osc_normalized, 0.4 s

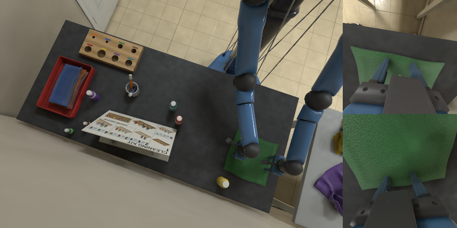R 636 -41 22, 0 0 -100, 98 -18 0, 57. L 672 155 21, 0 -1 -100, 98 -18 0, 58. Base. Camera 707 -398 1188, -17 -4 -98, -20 98 0

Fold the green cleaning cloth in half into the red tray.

[0.001, 0.000, -0.033, 0.000, 0.000, 0.000, -0.21, -0.002, -0.001, -0.027, 0.000, 0.000, 0.000, -0.24, 0.000, 0.000, 0.000]
